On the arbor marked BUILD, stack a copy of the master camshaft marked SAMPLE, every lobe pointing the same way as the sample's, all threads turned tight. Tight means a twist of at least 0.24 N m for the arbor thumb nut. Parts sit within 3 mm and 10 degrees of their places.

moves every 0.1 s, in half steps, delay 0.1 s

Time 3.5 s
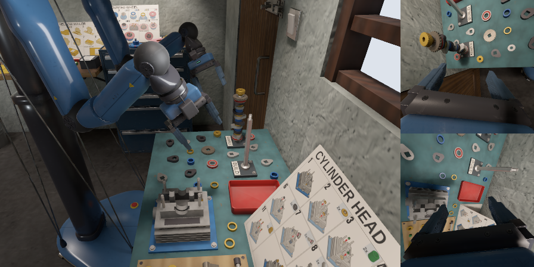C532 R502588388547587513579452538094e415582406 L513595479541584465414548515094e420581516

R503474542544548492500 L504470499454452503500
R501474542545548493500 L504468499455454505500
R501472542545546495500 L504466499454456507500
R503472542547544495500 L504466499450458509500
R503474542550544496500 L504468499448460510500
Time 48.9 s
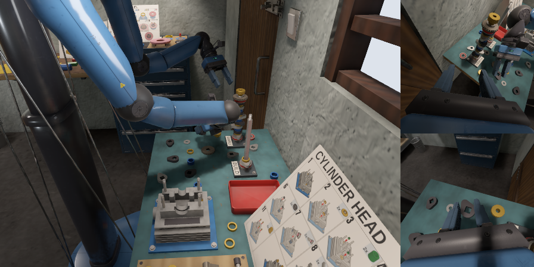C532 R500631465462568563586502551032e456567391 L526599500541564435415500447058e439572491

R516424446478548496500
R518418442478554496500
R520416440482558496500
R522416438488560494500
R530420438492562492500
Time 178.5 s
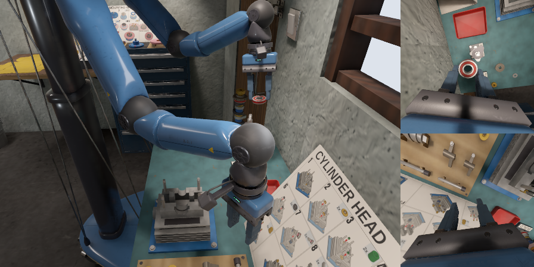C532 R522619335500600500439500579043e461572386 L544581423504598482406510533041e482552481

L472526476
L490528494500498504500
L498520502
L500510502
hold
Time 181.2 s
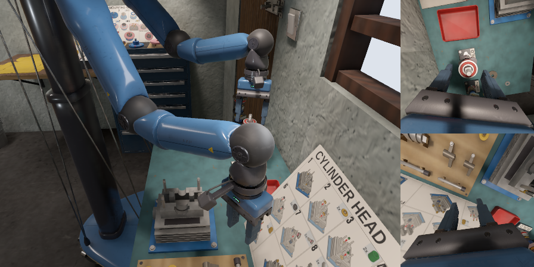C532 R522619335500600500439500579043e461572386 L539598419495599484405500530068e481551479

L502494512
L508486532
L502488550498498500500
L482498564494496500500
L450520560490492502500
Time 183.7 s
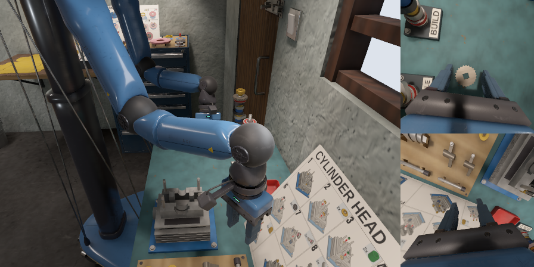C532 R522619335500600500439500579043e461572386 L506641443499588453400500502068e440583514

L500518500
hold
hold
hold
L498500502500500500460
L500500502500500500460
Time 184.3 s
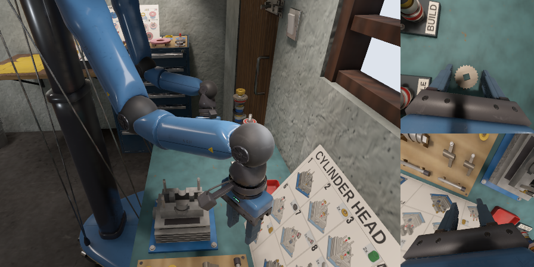C532 R522619335500600500439500579043e461572386 L506644443499588453400500502068e441583514

L500498500500500500460
hold
L500500500500500500460
L500500500500500500490
L500496500500500500490
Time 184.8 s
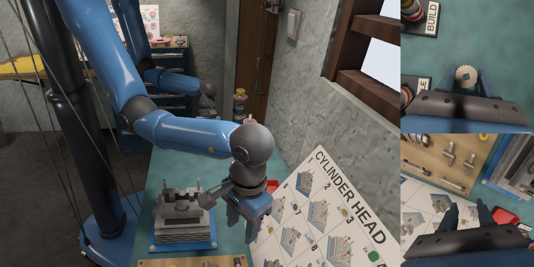C532 R522619335500600500439500579043e461572386 L506644443499588453400500502050e440583514

L500476500500500500490
L502452498
L508426492500502500500
L516404482500506500500
L526392474500510500500
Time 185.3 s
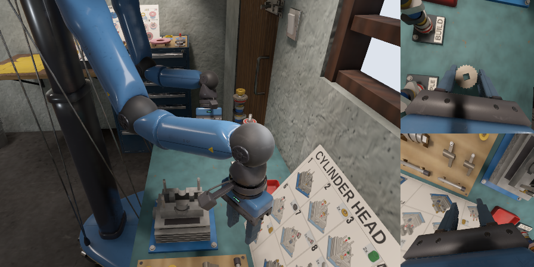C532 R522619335500600500439500579043e461572386 L508632442499588453400500503049e441583514

L534390468500512500500
L536390466502512502500
L536388466502512502500
L536390466500514500500
L538394462500514500500
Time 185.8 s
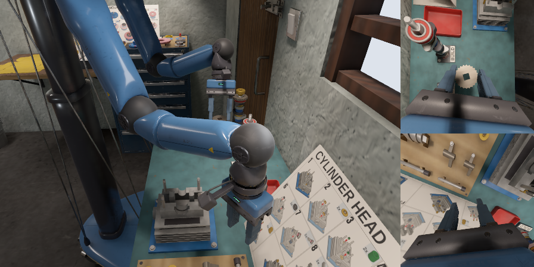C532 R522619335500600500439500579043e461572386 L517602434493589454401500514049e456577504

L550410450500518500500
L564430440500522500500
L570458434498524500500
L566482438498522500500
L544504460498514498500
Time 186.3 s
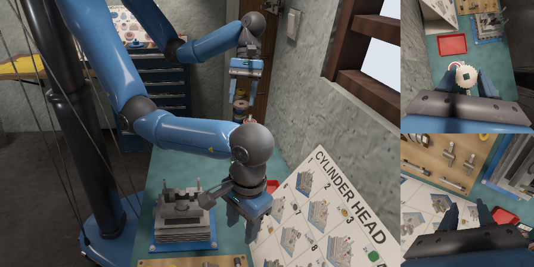C532 R522619335500600500439500579043e461572386 L533583418484588456406499533049e478560488

L520518482498506498500
L506518496
L502508502
hold
L500502500
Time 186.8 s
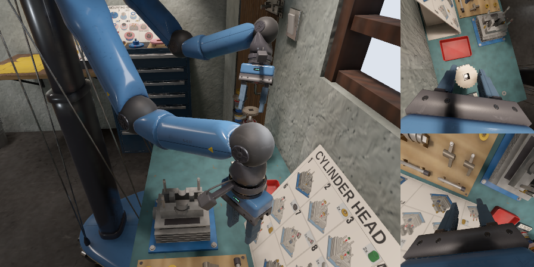C532 R521619335500600500439500579043e461572386 L537586414482588456407500537050e484552484

hold
hold
hold
hold
hold
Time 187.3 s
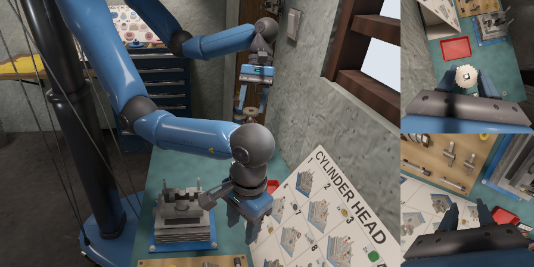C532 R522619335500600500439500579043e461572386 L537586414482588457407500537050e484552484

hold
L500508502
L498518502
L498524502
L500524502
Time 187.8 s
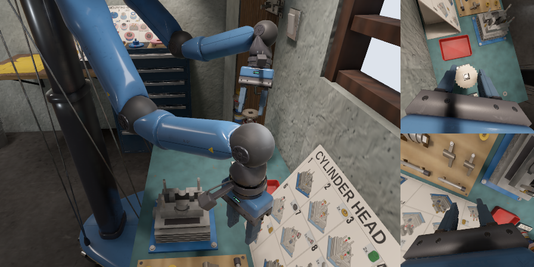C532 R522619335500600500439500579043e461572386 L537589414482588456407500537050e483553484

L500524502
L498520500
L498512500
hold
hold
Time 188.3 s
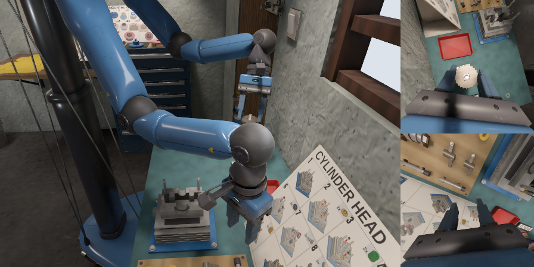C532 R522619335500600500439500579043e461572386 L537594414482588456407500537050e482554485

L500500502500502500517
hold
hold
L500500500
hold
hold
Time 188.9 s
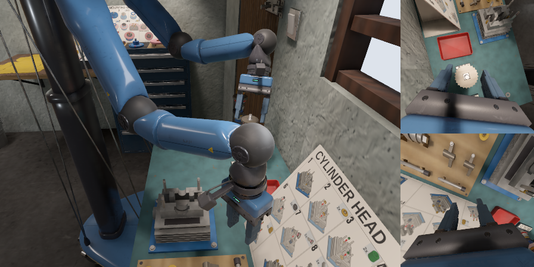C532 R522619335500600500439500579043e461572386 L537594415482588457408500538067e483554485

L502492510
L510482526
L506480544500498492500
L492486558500494480500
L472500564500490468500
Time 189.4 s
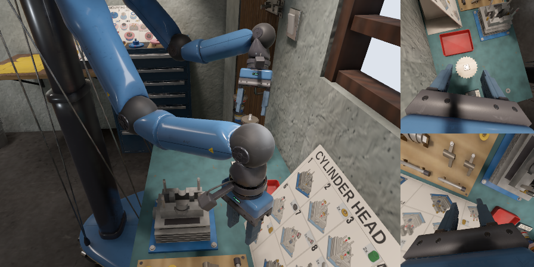C532 R522619335500600500439500579043e461572386 L538591421487589456407504537067e482556488

L450514556498488458500
L436524548498486452500
L428532548498484448500
L422536552498484448500
L418548554504490470500
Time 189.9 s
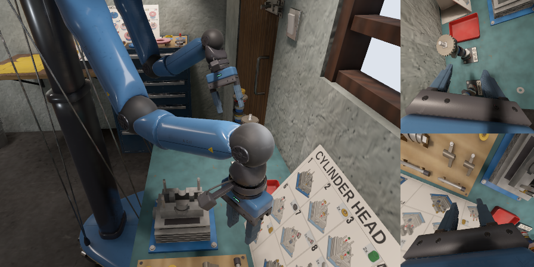C532 R521619335500600500439500579043e461572386 L523596436530585456413544524067e452579504

L416564554512496498500
L418580552518498522500
L418586550522500536500
L416586548522502544500
L414586548522502544500
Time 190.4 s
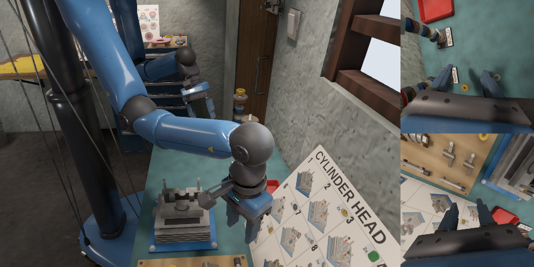C532 R522619335500600500439500579043e461572386 L501616451522592469409531527067e431584519

L424580544520502538500
L438574536518502532500
L464558522512500520500
L486540508504500508500
L496522502
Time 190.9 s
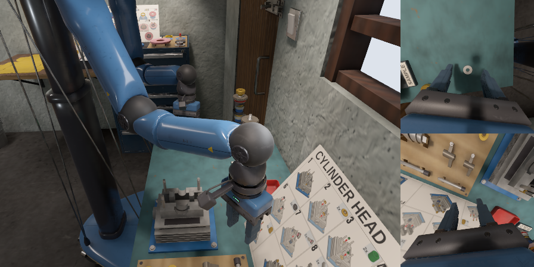C532 R521619335500600500439500579043e461572386 L485635460495598483405501531067e428585522

L500510500
L500504500
hold
hold
hold
L498516500500500500480
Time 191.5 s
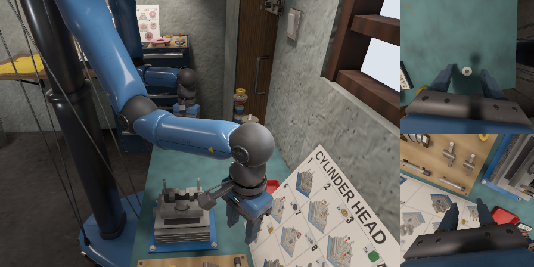C532 R522619335500600500439500579043e461572386 L485638460495598483405500531067e428585522

L496532502
L496536502
L498530500
L500518500
hold
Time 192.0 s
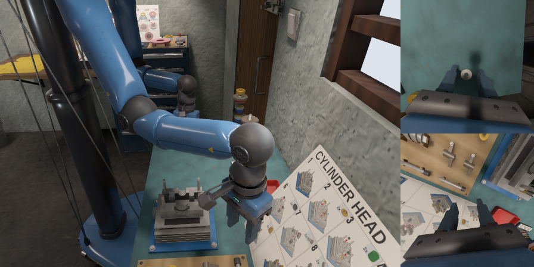C532 R522619335500600500439500579043e461572386 L484645460495598483405500531047e427585523

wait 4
L500500500500500500460
L500500500500500500460
L500498500500500500460
hold
hold
L500500500500500500463
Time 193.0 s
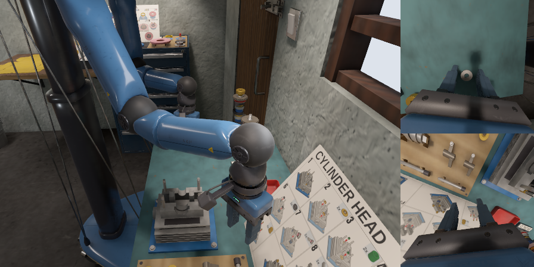C532 R522619335500600500439500579043e461572386 L484645460495598483405500531037e427585523

hold
hold
L500488500
L500466500
L512444490498498494500
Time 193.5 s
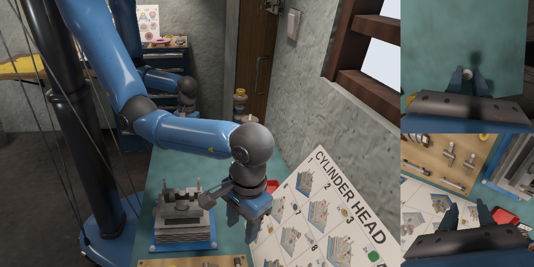C532 R522619335500600500439500579043e461572386 L484644460495598483405500531026e427585523

L532426474490498484500
L554418458484498472500
L572420446478496464500
L582422438476496460500
L584420438474496458500
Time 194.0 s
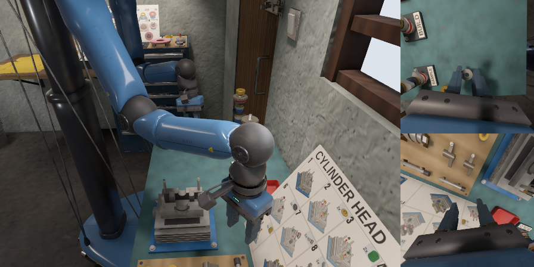C532 R522619335500600500439500579043e461572386 L495625451514595472406522527026e429585521

L582420438478496462500
L576422440484498474500
L574424442496500494500
L570428444510502516500
L566432446520502532500
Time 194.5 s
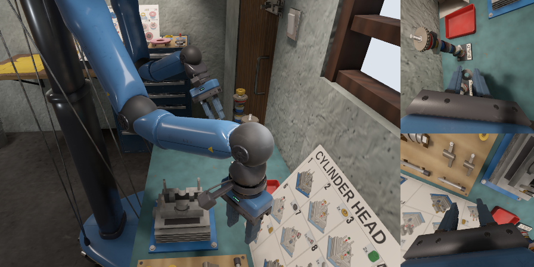C532 R521619335500600500439500579043e461572386 L517604435538583459415549520026e440582510

L564430446524504540500
L560430450524504542500
L554434456522504538500
L540450466518504528500
L526472480512502518500
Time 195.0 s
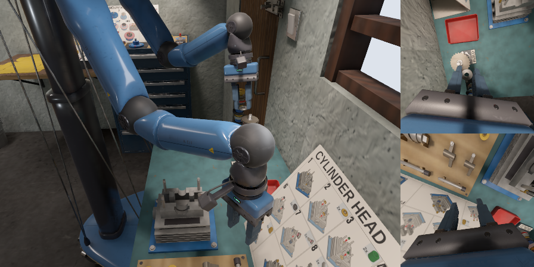C532 R522619335500600500439500579043e461572386 L534586420505597477405512529026e475558482

L514492490506500510500
L506498496502500504500
L502500498500500502500
hold
hold
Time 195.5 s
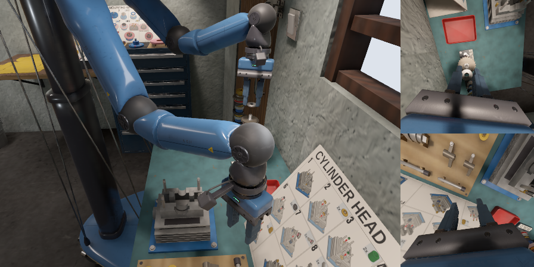C532 R522619335500600500439500579043e461572386 L538582417495598483405500531026e483547476

hold
hold
hold
L498512496
L496524490
L496530490
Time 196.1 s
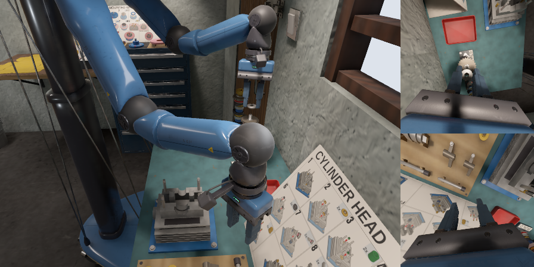C532 R522619335500600500439500579043e461572386 L538584417494598483405500531026e483547476

L498526494
L498522498
L498516500
hold
L500502500
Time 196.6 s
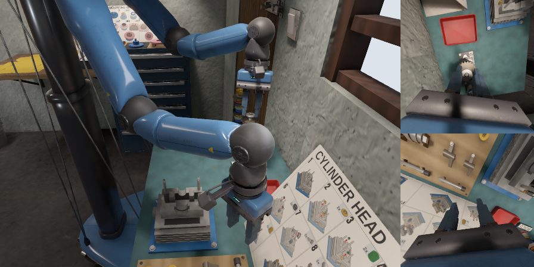C532 R522619335500600500439500579043e461572386 L538590415495598483405500531026e481548476

hold
hold
L500504500
L500510500
L498514502
L498512502
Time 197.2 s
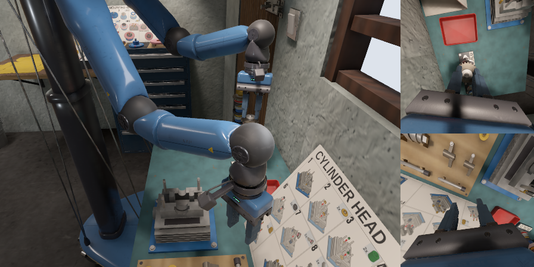C532 R522619335500600500439500579043e461572386 L538592415495598483405500531026e481548476

L500506500
hold
hold
L500500500500500500524
hold
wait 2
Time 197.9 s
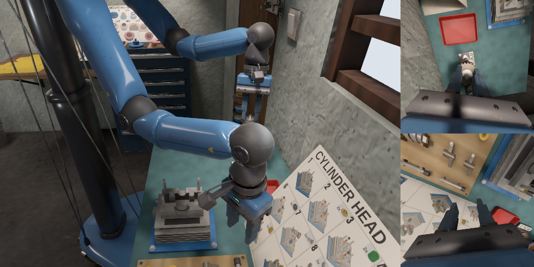C532 R522619335500600500439500579043e461572386 L538593415495598483405500531026e481549476

hold
hold
L502496512
L508488530
L510484552498504494500
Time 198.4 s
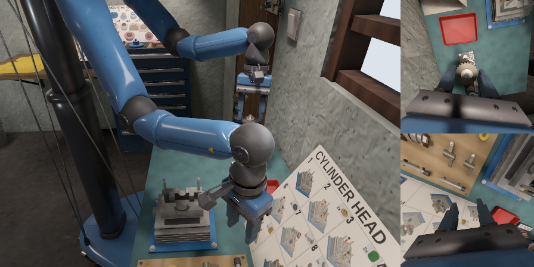C532 R522619335500600500439500579043e461572386 L538593416495598483405500531050e481549477

L504488572494510486500
L488510574490518474500
L468532562488528460500
L452546550488532452500
L446546546488534448500
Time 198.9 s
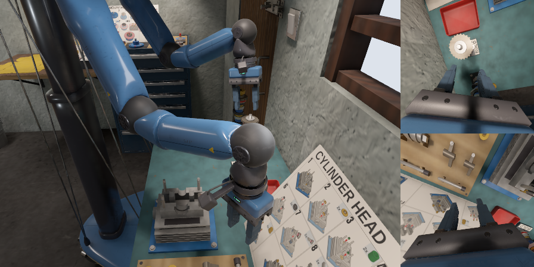C532 R522619335500600500439500579043e461572386 L536594433511596476412521542050e470567491

L446546548492534446500
L448548550496532446500
L454552554508534460500
L466560564526538484500
L480564566538540506500
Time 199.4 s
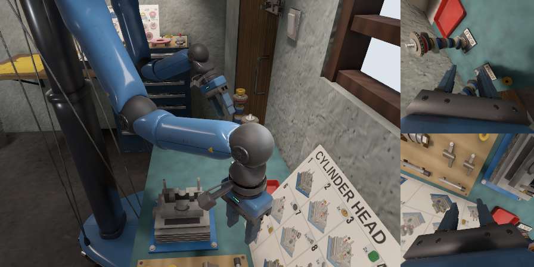C532 R521619335500600500439500579043e461572386 L522607446543583463448556564050e437583515

L488562562542538520500
L492556560542536526500
L490554562542536530500
L488552558536536532500
L490552552530532530500
